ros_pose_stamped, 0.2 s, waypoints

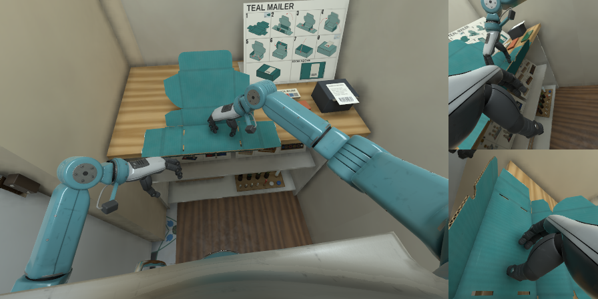R 551 -66 858, 4 -2 -100, 46 89 0, 47, tips 15 16 125, 21 77 126, 4 78 125. L 368 125 870, -10 -24 -96, -59 79 -14, 66, tips 15 -4 125, 21 -84 125, 4 -87 125. Base. Head -8 57. Camera 121 -10 1395, 55 -8 -83, -14 -99 0
right_pose: {position: {x: 0.5515, y: -0.0658, z: 0.8581}, orientation: {x: 0.236, y: 0.971, z: -0.003, w: 0.024}}
right_gripper: {position: 0.0466}
right_thumb: {thumb_x: 0.0152, thumb_y: 0.0159, thumb_z: 0.1247}
right_index: {index_x: 0.0210, index_y: 0.0773, index_z: 0.1259}
right_middle: {middle_x: 0.0043, middle_y: 0.0778, middle_z: 0.1250}
left_pose: {position: {x: 0.3683, y: 0.1246, z: 0.8701}, orientation: {x: 0.305, y: -0.943, z: 0.101, w: 0.088}}
left_gripper: {position: 0.0664}
left_thumb: {thumb_x: 0.0155, thumb_y: -0.0041, thumb_z: 0.1245}
left_index: {index_x: 0.0212, index_y: -0.0845, index_z: 0.1253}
left_middle: {middle_x: 0.0044, middle_y: -0.0867, middle_z: 0.1251}
base: {forward: 0.0000, left: 0.0000, turn_left: 0.000}
head: {pan: -0.137, tilt: 0.987}

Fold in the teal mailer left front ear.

right_pose: {position: {x: 0.5498, y: -0.0697, z: 0.8443}, orientation: {x: 0.238, y: 0.971, z: -0.020, w: 0.020}}
right_gripper: {position: 0.0500}
right_thumb: {thumb_x: 0.0157, thumb_y: 0.0159, thumb_z: 0.1246}
right_index: {index_x: 0.0208, index_y: 0.0828, index_z: 0.1267}
right_middle: {middle_x: 0.0038, middle_y: 0.0777, middle_z: 0.1250}
left_pose: {position: {x: 0.3716, y: 0.1236, z: 0.8725}, orientation: {x: 0.361, y: -0.913, z: 0.127, w: 0.137}}
left_gripper: {position: 0.0494}
left_thumb: {thumb_x: 0.0154, thumb_y: -0.0144, thumb_z: 0.1241}
left_index: {index_x: 0.0212, index_y: -0.0769, index_z: 0.1252}
left_middle: {middle_x: 0.0043, middle_y: -0.0787, middle_z: 0.1251}
base: {forward: 0.0001, left: 0.0000, turn_left: 0.000}
head: {pan: -0.134, tilt: 0.987}
